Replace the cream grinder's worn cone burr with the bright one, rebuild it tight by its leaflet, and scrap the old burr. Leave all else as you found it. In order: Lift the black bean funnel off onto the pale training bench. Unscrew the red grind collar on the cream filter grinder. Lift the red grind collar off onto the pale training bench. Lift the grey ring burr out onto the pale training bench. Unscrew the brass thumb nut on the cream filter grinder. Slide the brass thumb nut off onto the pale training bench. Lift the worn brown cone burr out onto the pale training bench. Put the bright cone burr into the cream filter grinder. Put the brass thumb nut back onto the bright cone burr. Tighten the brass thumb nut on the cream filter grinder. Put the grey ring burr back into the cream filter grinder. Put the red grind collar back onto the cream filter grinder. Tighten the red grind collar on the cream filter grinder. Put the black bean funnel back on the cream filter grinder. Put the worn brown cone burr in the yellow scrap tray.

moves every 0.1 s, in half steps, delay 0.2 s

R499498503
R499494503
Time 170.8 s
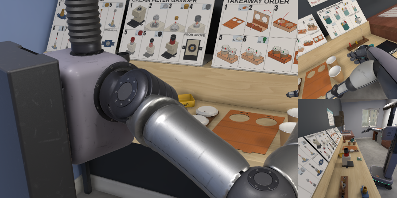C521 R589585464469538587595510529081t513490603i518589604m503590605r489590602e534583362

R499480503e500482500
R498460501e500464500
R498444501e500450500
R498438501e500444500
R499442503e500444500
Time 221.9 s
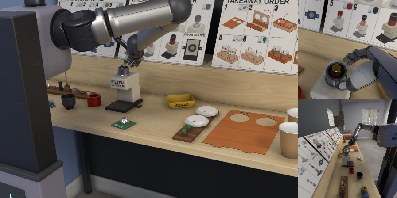C521 R472613641444574537555500583044t513512605i520568605m505570605r491534554e519544549

Ri500499500m500495500
Rt500502500m500499500
Rt500511499i500497500m500498500r500500499
Rt501519497i499492499m500494499r500500497
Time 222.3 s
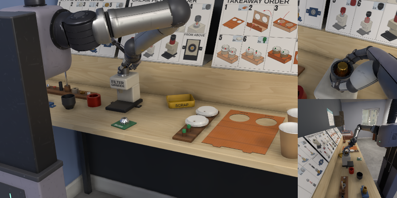C521 R470616642444574537555500583043t513510605i520566605m505565605r491534555e519547553

Rt501522496i499490499m500492498
R498498501m500491497
R498494501t502521496i499489498m500489497r500500498e502498495
R498474501r500500498e500486491
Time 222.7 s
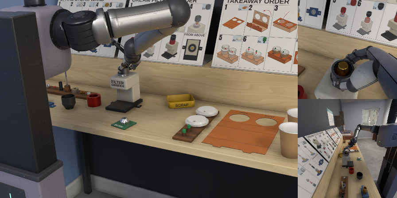C521 R470616642444574537555500583040t512513604i520565606m505566605r491534553e519548553

R498452501r500500498e500468485
R498434501
R492428497r500500498
R467432490500496500500
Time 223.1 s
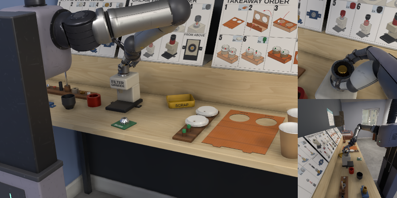C521 R470612643444574537556500583040t512512604i520564605m505565605r491534551e519546552

R434446479500490500500
R403474469499484498500r500501498
R384504460499480498500
R382540456500480500500
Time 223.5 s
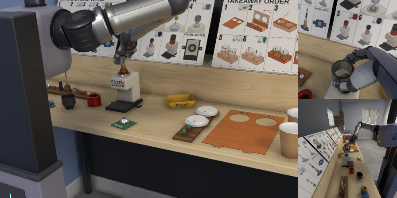C521 R464602641443574536553500585040t512512604i520564605m505565605r491534549e517538551

R386568454500482500500
R396590454501484502500r500501499
R404602455501486502500e490606561
R415612457501488502500
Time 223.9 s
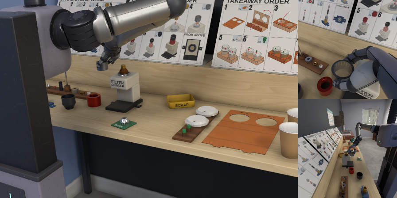C521 R445610633440575529544500590040t512512604i520564605m505565605r491535547e516545561

R422618458500488500500
R429622457500490500500
R433622458500490500500
R444610462500492500500
